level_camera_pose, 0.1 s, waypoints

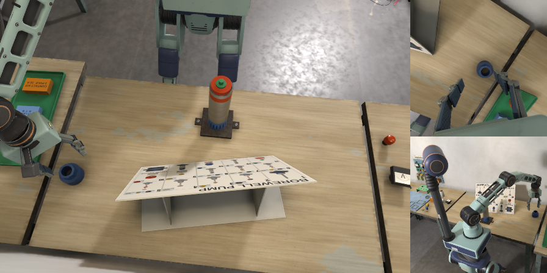R -363 674 223, 1 100 1, -80 1 -60, 85. Base. Camera 784, 1 92 40, 100 -1 0
R409668306501600501420501440085 B500500500

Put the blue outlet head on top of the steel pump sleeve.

R406670304500600500423500436085 B500499500
